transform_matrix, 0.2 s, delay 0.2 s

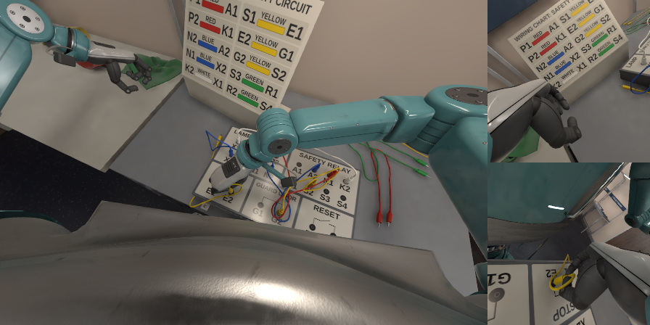R 254 70 918, 4 5 -100, -49 87 3, 0, tips 17 36 106, 19 53 109, 7 44 63. L 500 375 1009, -8 -15 -98, -87 50 0, 9, tips 18 -29 107, 18 -64 107, 7 -44 74. Base. Camera 125 9 1354, 44 6 -90, 14 -99 0
right matrix: -0.868 -0.494 0.041 0.254 -0.492 0.869 0.052 0.070 -0.061 0.025 -0.998 0.918; gripper: 0.000; thumb: 0.017 0.036 0.106; index: 0.019 0.053 0.109; middle: 0.007 0.044 0.063
left matrix: -0.494 -0.866 -0.084 0.500 -0.852 0.501 -0.153 0.375 0.174 -0.004 -0.985 1.009; gripper: 0.009; thumb: 0.018 -0.029 0.107; index: 0.018 -0.064 0.107; middle: 0.007 -0.044 0.074
base: 0.000 0.000 0.000

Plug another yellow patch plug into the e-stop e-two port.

right matrix: -0.868 -0.494 0.041 0.254 -0.492 0.869 0.052 0.070 -0.062 0.024 -0.998 0.914; thumb: 0.019 0.046 0.101; index: 0.021 0.044 0.102
left matrix: -0.494 -0.866 -0.084 0.500 -0.852 0.501 -0.153 0.375 0.175 -0.004 -0.985 1.008; gripper: 0.010
